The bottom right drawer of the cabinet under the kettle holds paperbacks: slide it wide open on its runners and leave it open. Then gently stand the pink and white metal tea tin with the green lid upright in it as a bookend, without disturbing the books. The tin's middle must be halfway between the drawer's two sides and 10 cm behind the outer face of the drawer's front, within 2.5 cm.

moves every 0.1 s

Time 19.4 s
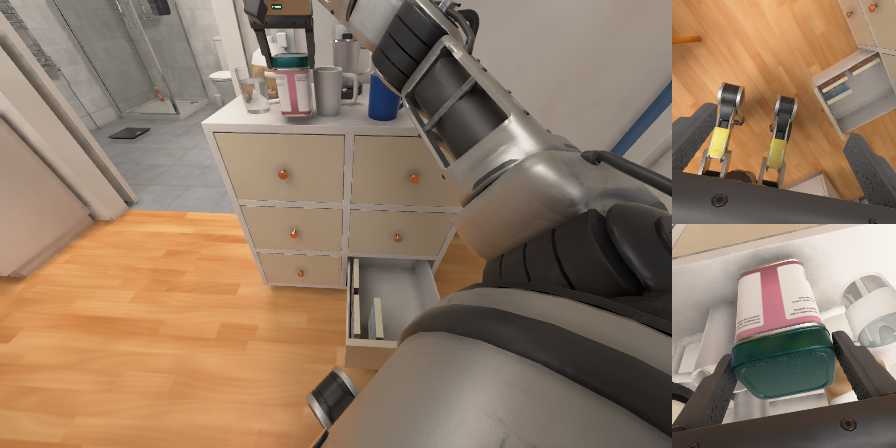C543 R473521401500588547400500500081e522509338 L449501307500600500575500567110e447474240

R497495483501486500500
R496495480500483500500
R496494479500482500500
R496494479500481500500
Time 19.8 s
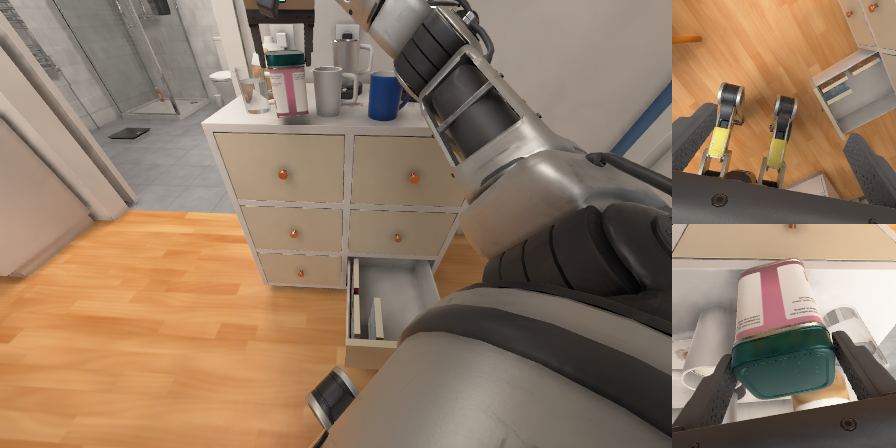C543 R472519392488588546403500475081e530511340 L449501307500600500575500567110e447473240

R495494478500481500500e514501502
R495494478500482500500e513500501
R494494477500482500500e512501500
R494496477500482500500
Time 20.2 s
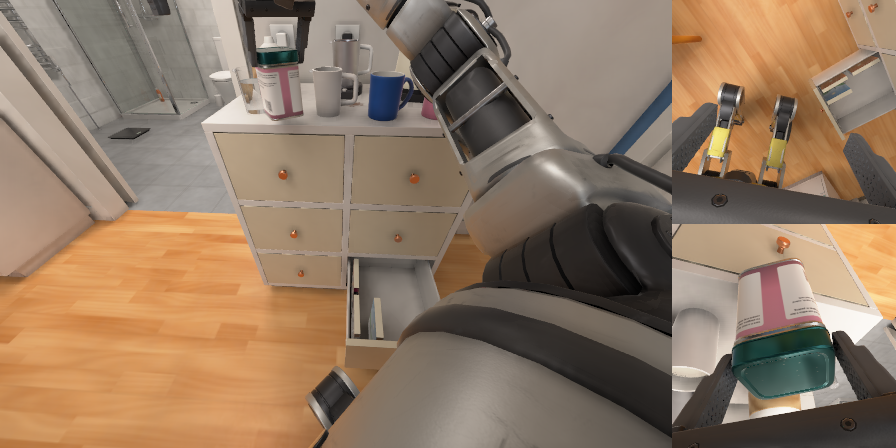C543 R469517382476588541414500449081e536512340 L449501307500600500574500567110e447473240

R494499476500481500500
R496505474500482500500
R501518471500485500500
R506532470500488500500
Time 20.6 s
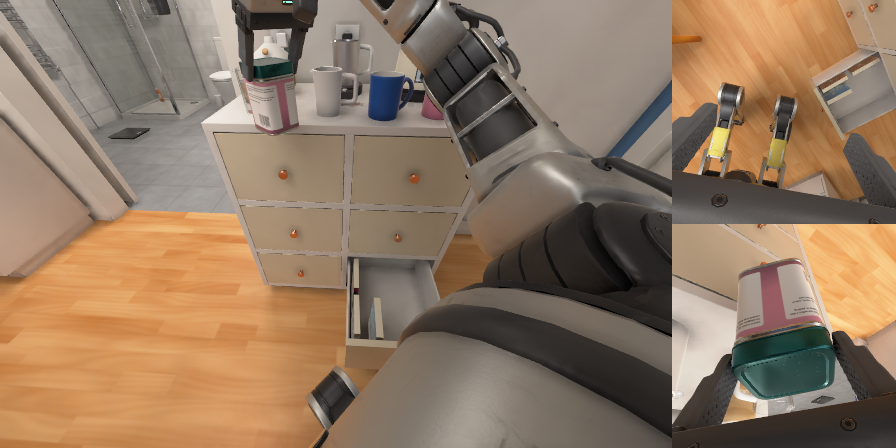C543 R468522371467588534429501429081e542516341 L449501307500600500575500567110e447474240

R512541474
R517545479499498500500
R520546482
R521546483
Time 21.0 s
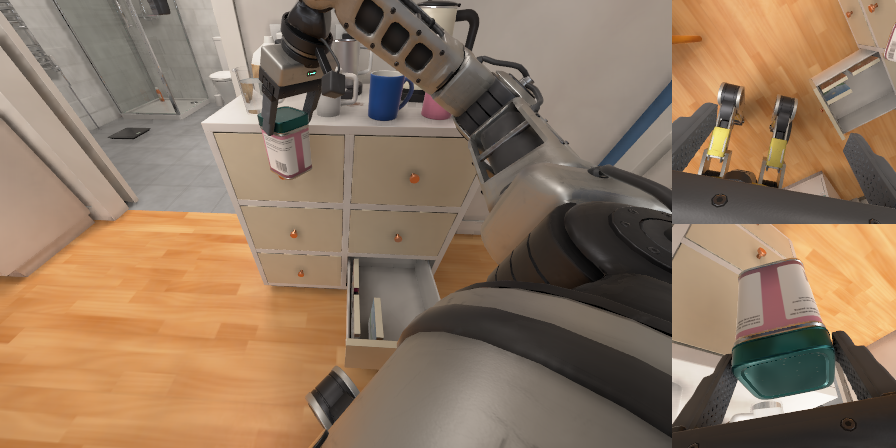C543 R476542361465588532432500426081e556527341 L449501307500600500575500567110e447474240

R522545483
R524544484
R525544485
R526544485
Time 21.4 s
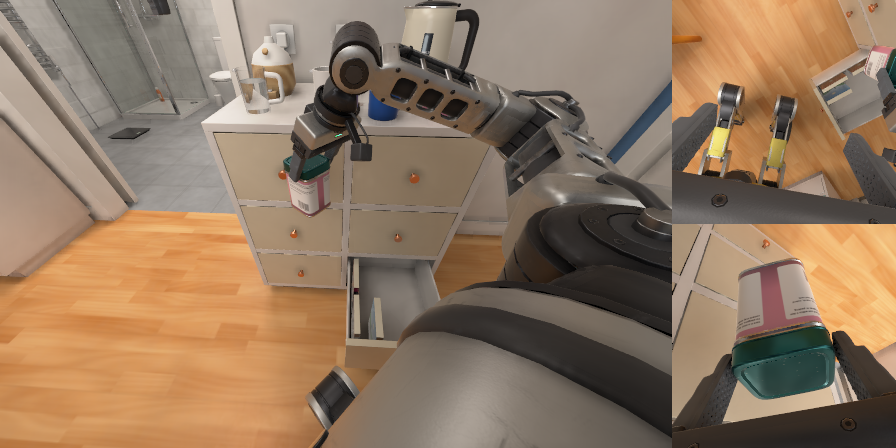C543 R486562355465588532432500427081e572533334 L449501307500600500575500567110e447474240

R526543485
R527543485500499500500
R528543485500498500500
R529542486500497499500
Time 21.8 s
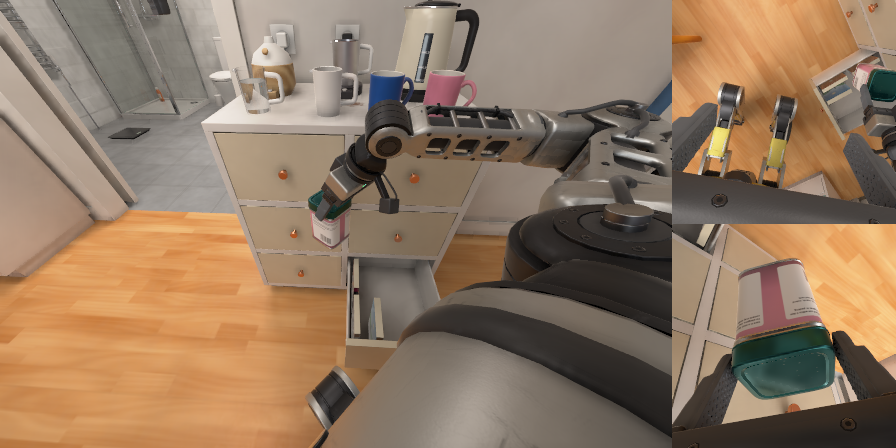C543 R498581348465588531434500425081e588533324 L449501307500600500575500567110e447474240

R529541486500496499500
R530541486500496500500
R531540487500495500500e519488476
R532540487500494500500
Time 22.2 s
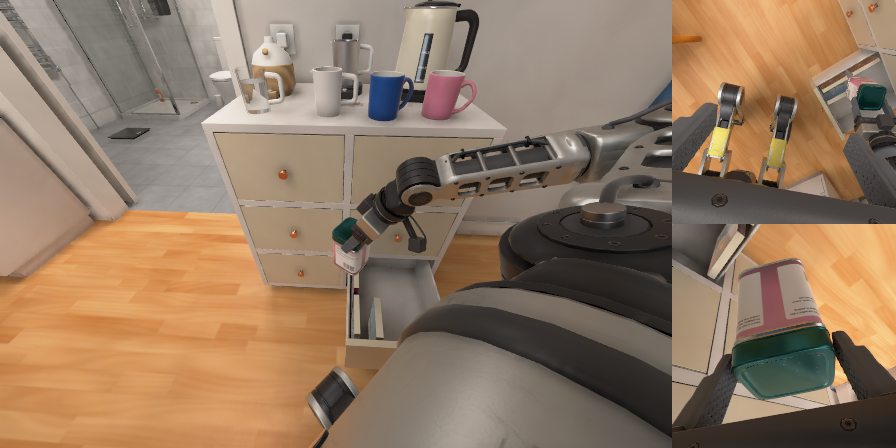C543 R511600342463588529439500421081e597528313 L449501307500600500575500567110e447474240

R532539488500494500500
R534539488500493500500
R535537489500491500500
R536536489500490500500
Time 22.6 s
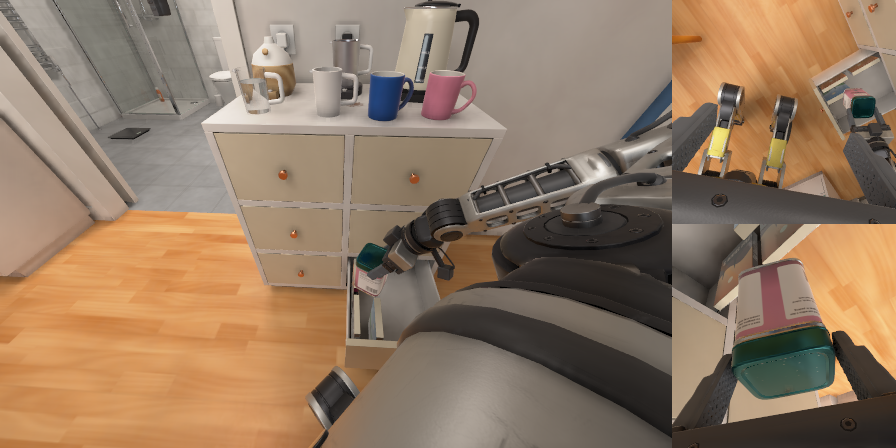C543 R526617337459588524449500414081e601522307 L449501307500600500575500567110e447473240

R537536491500489500500
R538534492500487499500
R535529494500486499500
R530524497500486500500
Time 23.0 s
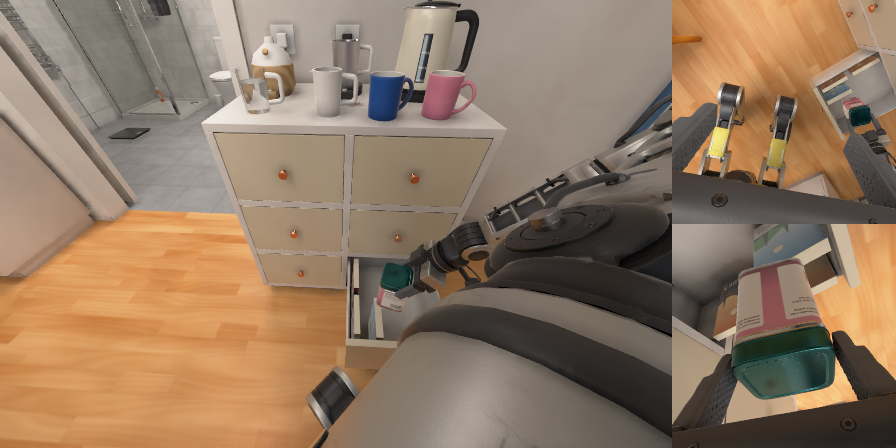C543 R542631334456588516467501406081e599520309 L449501307500600500575500567110e447473240

R527522499500486500500e484501521
R526522499500484500500e488507517
R521518499499484500500e491510513
R513513500500488500500
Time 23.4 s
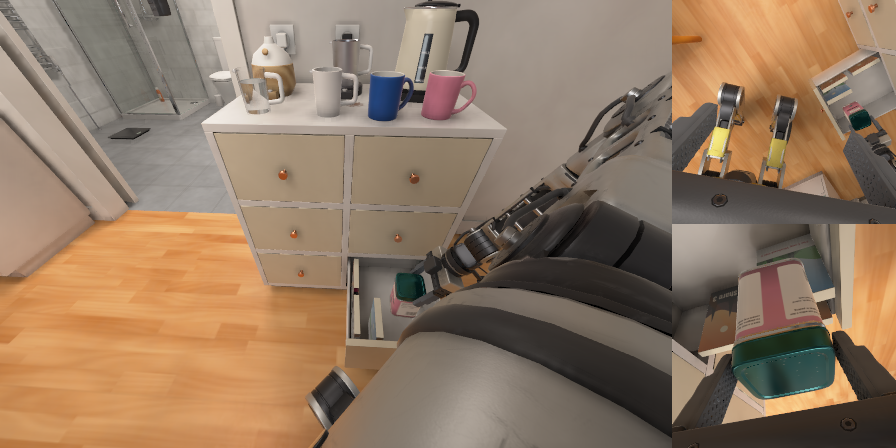C543 R552640334453588505490500401081e593522317 L449501307500600500575500567110e447473240

R505509500500492499500
hold
R501500500
hold
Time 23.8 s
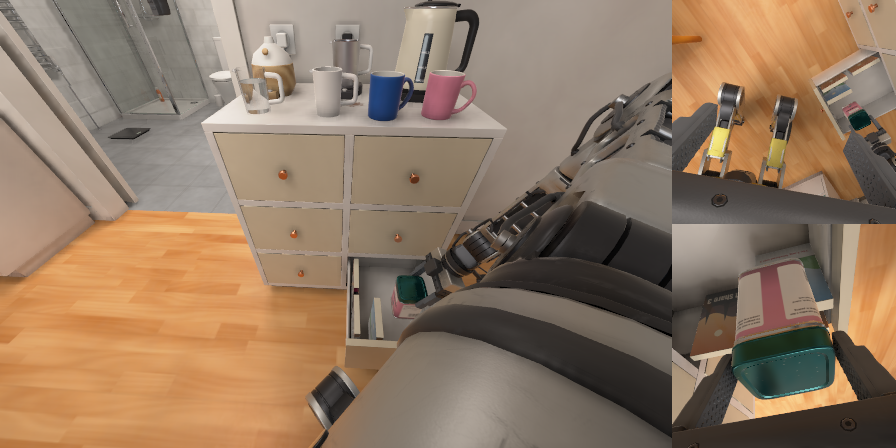C543 R553641334454589503495500400081e592523318 L449501307500600500575500567110e447473240

R500499500500500501500
hold
hold
R500513500
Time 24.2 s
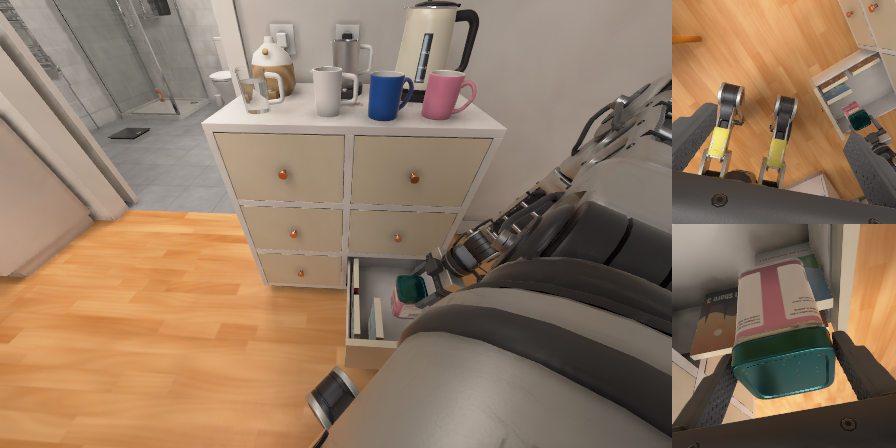C543 R553642334453588503495500400081e592524318 L449501307500600500575500567110e447473240

R500528500
R500540500
R500546501
R500549500
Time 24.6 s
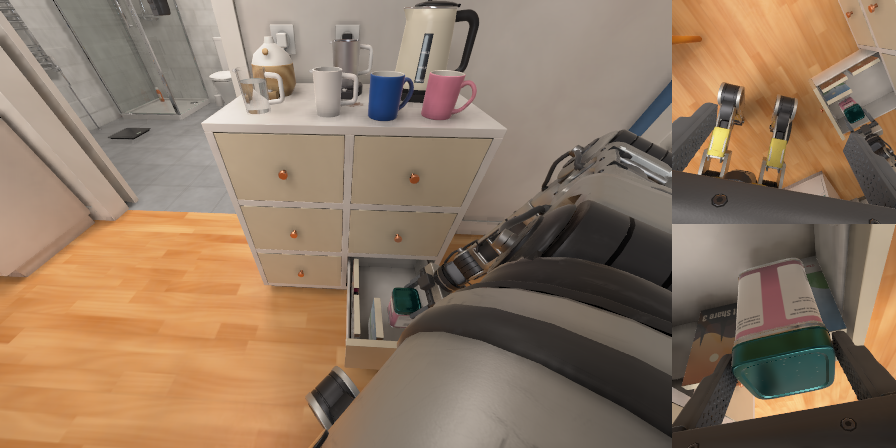C543 R552661334453588502495500400081e592540319 L449501307500600500575500567110e447473240

R500549500
R499548500
R499548500
R499547500
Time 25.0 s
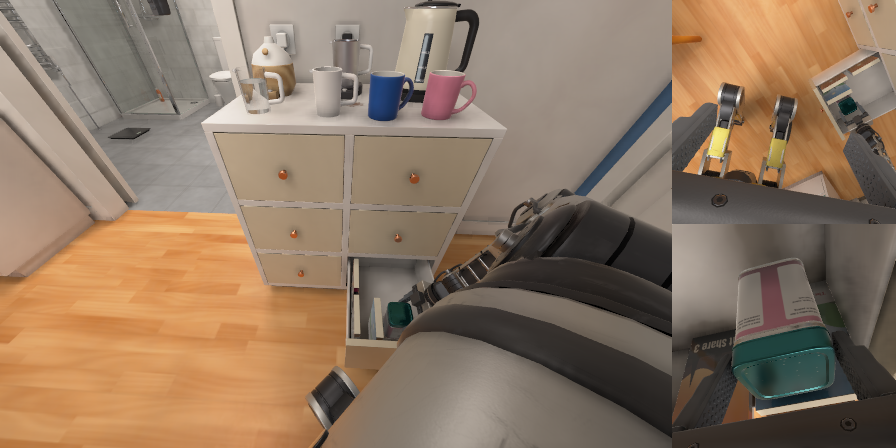C543 R552682334453588502495500400081e586561317 L449501307500600500575500567110e447473240

R499545500
R499536501
R500526501
R502518501
